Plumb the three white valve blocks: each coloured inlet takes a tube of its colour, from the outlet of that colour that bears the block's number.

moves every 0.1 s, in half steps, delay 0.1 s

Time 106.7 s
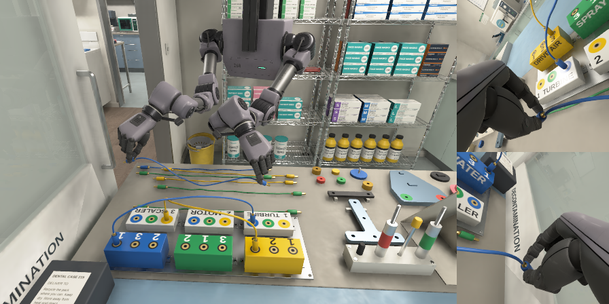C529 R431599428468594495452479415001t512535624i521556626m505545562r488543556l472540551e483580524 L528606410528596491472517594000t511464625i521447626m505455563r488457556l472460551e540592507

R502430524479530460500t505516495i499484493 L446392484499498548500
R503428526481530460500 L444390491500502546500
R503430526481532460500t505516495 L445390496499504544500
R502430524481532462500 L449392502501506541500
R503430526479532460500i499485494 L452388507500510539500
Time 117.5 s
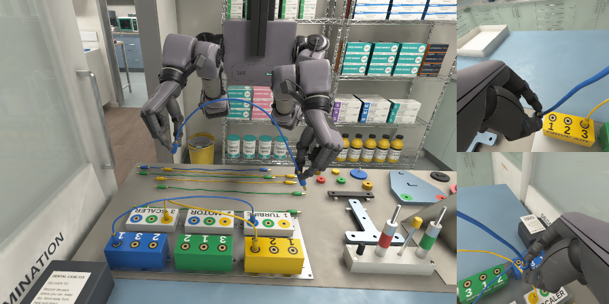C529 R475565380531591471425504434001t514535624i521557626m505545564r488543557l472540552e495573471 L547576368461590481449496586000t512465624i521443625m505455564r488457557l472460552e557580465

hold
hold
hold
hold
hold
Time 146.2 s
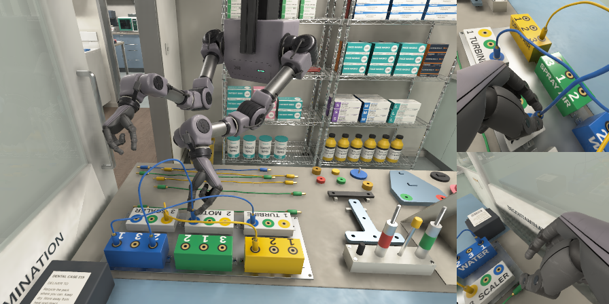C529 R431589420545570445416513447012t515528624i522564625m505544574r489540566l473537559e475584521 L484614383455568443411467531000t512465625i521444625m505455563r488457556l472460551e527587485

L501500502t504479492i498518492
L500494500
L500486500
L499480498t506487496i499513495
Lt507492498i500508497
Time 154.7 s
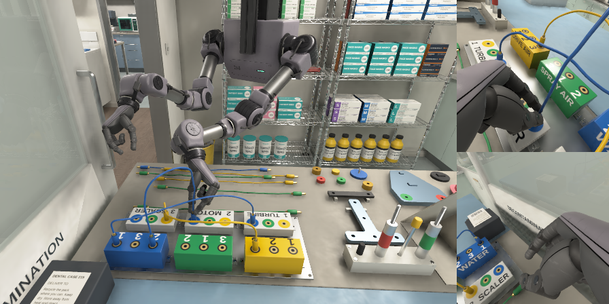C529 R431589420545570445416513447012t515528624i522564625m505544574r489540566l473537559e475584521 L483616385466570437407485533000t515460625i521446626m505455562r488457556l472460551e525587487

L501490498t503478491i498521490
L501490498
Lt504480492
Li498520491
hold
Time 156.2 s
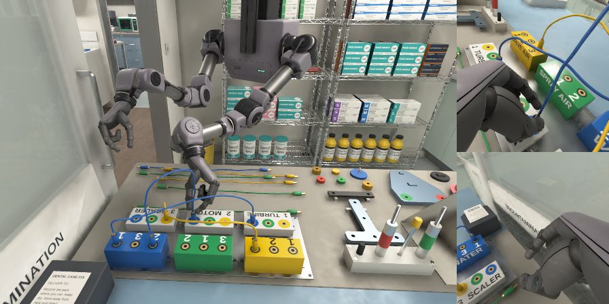C529 R428587420540578452417509444012t515528624i522564625m505544574r489540566l473537559e473579519 L484614384467570437407485533007t515469624i522438625m505456572r489459563l473461557e525586486

R486484502512494515500 L509484518502500499500t500499500
R486486502512494515500 L518470526511500493500i500501500
R485486500512492515500 L522452534519500486500
R485484498513492517500 L525432539532500479500
R485484500513492517500 L528416540538502473500
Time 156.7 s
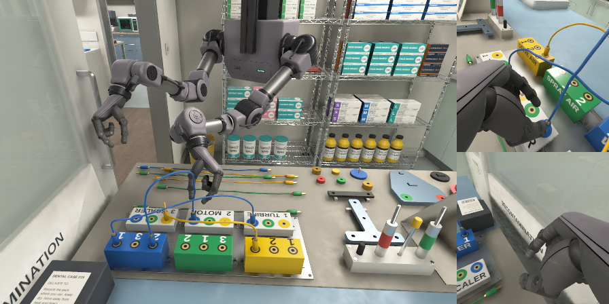C529 R424584421531588464420504440012t515528624i522564625m505544574r489540566l473537559e470572516 L487608390470576442406487532011t515472624i522435625m505456575r489460566l473462559e524588489

R485484500512494515500 L521414530540512471500
R485486500512494515500 L513420517535522470500
R485486500512494515500 L504432499528534472500
R487486499511492516500 L496446486520540476500
R486488502511492516500 L492456477515544479500
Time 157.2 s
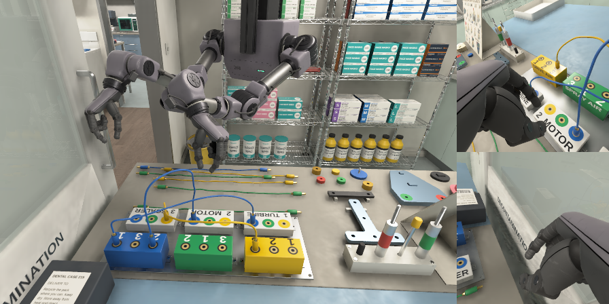C529 R420580421520595476424499435012t515528624i522564625m505544574r489540566l473537559e468565513 L492588397485594471410499543011t515472624i522436625m505456575r489460566l473462559e520576483

R486486502513492517500 L489458474512548482500
R486486502512494515500 L486462473510548485500
R489486499510494514500 L487466475510544485500
R490492501509496510500 L490474480508532490500
R494494500506496507500 L494484487504522493500
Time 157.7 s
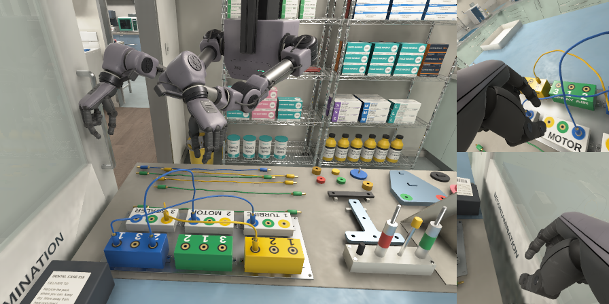C529 R416577422508599487429496430012t515528624i522564625m505544574r489540566l473537559e467559511 L489578392492599487435505576011t515472624i522436625m505456575r489460566l473462559e520567477

hold
R498500501501500502500 L498498499
R500500500
L500500500
hold
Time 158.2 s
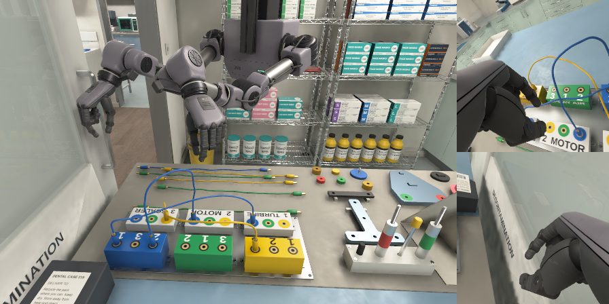C529 R415576422504599490430496429012t515528624i522564625m505544574r489540566l473537559e467557511 L489576390495599490443505582011t515472624i522436625m505456575r489460566l473462559e520565475

hold
hold
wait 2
B497499504
B489495516
L501502502 B476489532
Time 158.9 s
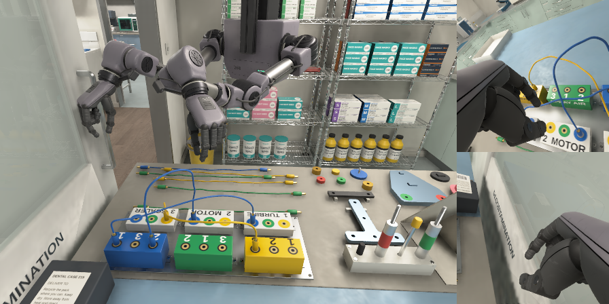C529 R415576422504599489430495429012t515528624i522564625m505544574r489540566l473537559e467557511 L489576390494599490442505581011t515472624i522436625m505456575r489460566l473462559e520565475

B464483548
B456478560
B450474570
B447472574
B448473571
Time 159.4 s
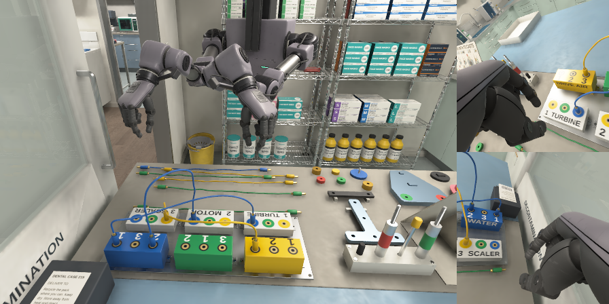C529 R449576423506599491446496416012t515528624i522564625m505544574r489540566l473537559e480557519 L528576406496599489427505568011t515472624i522436625m505456575r489460566l473462559e539565493

B454477563
B462481553
B473487538
B485493521
hold
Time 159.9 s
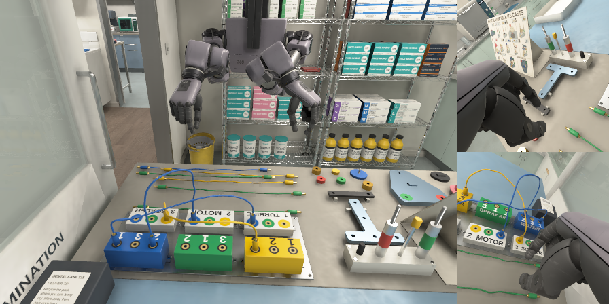C529 R481576431508599492463496407012t515528624i522564625m505544574r489540566l473537559e494557532 L561576429499599488415505553011t515472624i522436625m505456575r489460566l473462559e557565519

hold
hold
hold
hold
hold
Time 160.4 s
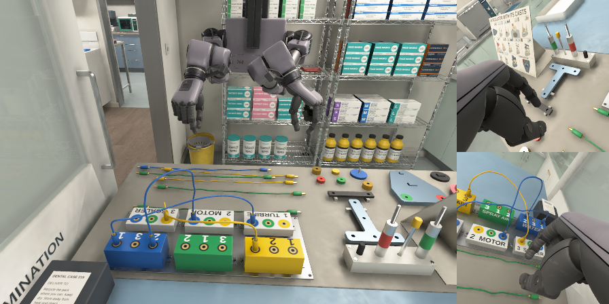C529 R481576430508599492463496407012t515528624i522564625m505544574r489540566l473537559e495557532 L562576429499599488415505553011t515472624i522436625m505456575r489460566l473462559e557565520

hold
R487518506502500506500 L499518502502510493500
R472538510502498514500 L495538505505520486500
R455566518502496522500 L491566511509532479500
R444580522501496527500 L487580514510540475500
R436592524502496531500 L488590516511546470500
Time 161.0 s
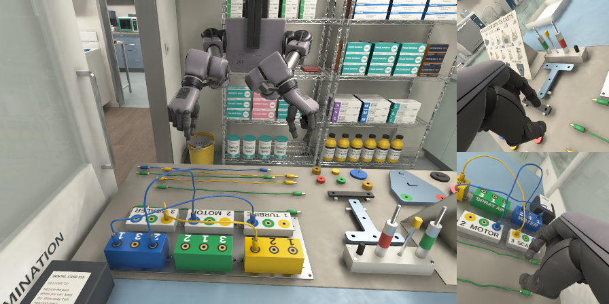C529 R474585433497600493465492407012t515528624i522564625m505544574r489540566l473537559e494563534 L561585431508599492426511566011t515472624i522436625m505456575r489460566l473462559e557570523

R436590524502496531500 L488590516511546470500
R436594524505496532500 L487592514511548470500
R436592524503496532500 L489592513511546472500
R438590523502496531500 L490588515509544473500
R444580522501498527500 L490580515508540475500
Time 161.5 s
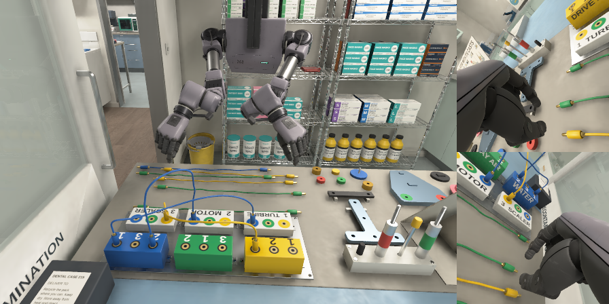C529 R457608439470595494472486405012t515528624i522564625m505544574r489540566l473537559e492579541 L559608435531595494463518591011t515472624i522436625m505456575r489460566l473462559e555586534

R457562516501498520500 L491562511507532479500
R470544510502498514500 L493542506505522486500
R488518503500498508500 L498518501502510493500
L500506500
hold
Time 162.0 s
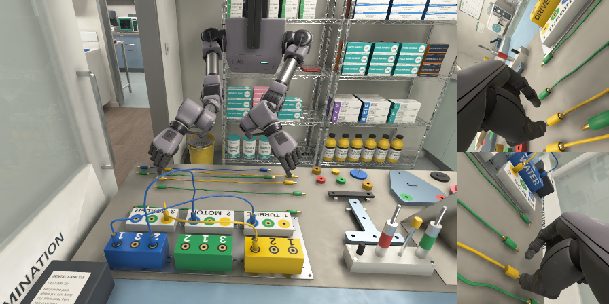C529 R448620442457590495476483404012t515528624i522564625m505544574r489540566l473537559e489587546 L558620436542590491485517597011t515472624i522436625m505456575r489460566l473462559e556594541

hold
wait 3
L499500498
hold
hold
hold
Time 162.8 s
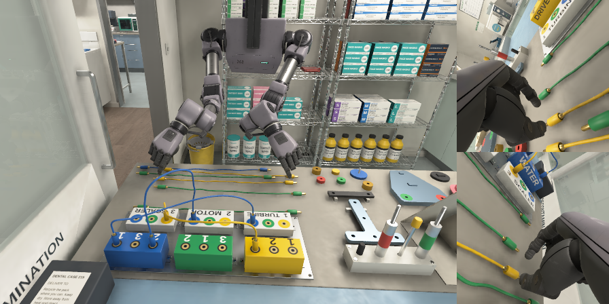C529 R448620441458590495476483405012t515528624i522564625m505544574r489540566l473537559e489587546 L557620436542590491485517597011t515472624i522436625m505456575r489460566l473462559e556593541

R500504500502500506500 L498504501498500494500
R500510500501500512500 L498508501499500488500
R502516501501500520500 L494514502499502480500
R505518503501500527500 L494516502499502473500
R506522500502500531500 L494522502498500469500
R506526500502500531500 L496524501498500471500
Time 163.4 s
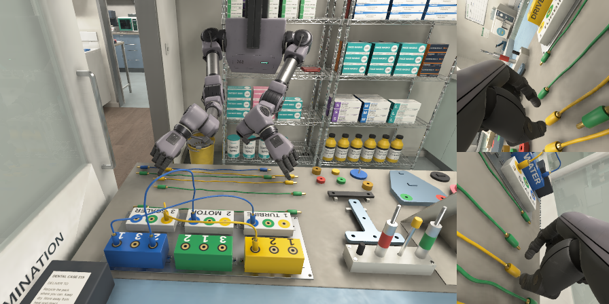C529 R448622442446584496478481404012t515528624i522564625m505544574r489540566l473537559e490588547 L557622436553584490488519597011t515472624i522436625m505456575r489460566l473462559e555593541

R504528501501500527500 L496528499497500474500
R504530501501500520500 L498528499499500480500
R502524499501500512500 L498524501499500488500
R499516498500498506500 L500516500500500494500
hold
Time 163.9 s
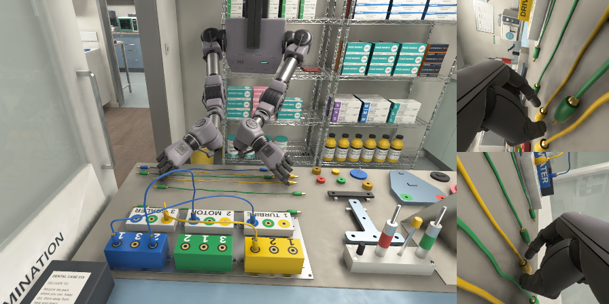C529 R449628442430571497482478404012t515528624i522564625m505544574r489540566l473537559e490587546 L557628437569571489492522597011t515471624i522436625m505456575r489460566l473462559e555591539

Rt501501501
hold
Rt503500501 Lt503500501
Rt503501500i500499500 Lt502500501
Rt502504500i500496500 Lt502496500i500503500
Rt502506500 Lt502495500
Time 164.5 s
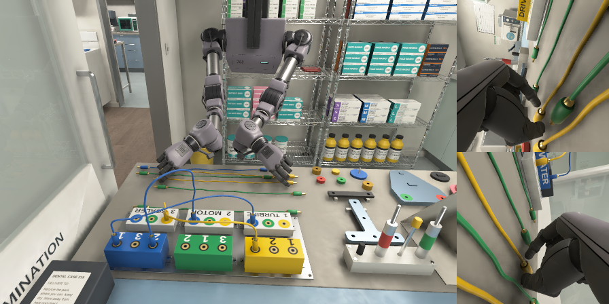C529 R449628441429571496483477404010t513529624i522564625m505544574r489540566l473537559e490587546 L556628436570571489492522597011t513471624i522436625m505456575r489460566l473462559e555590538

Ri500495500 Lt502494500i500503500
R501504502t502505500i500495500 Lt502495500i500504500
Rt502505500i500495500 Lt502495500
Rt502506500 Lt502495500i500504500
Rt502504499i500496499m500500499 Lt502495500i500500501
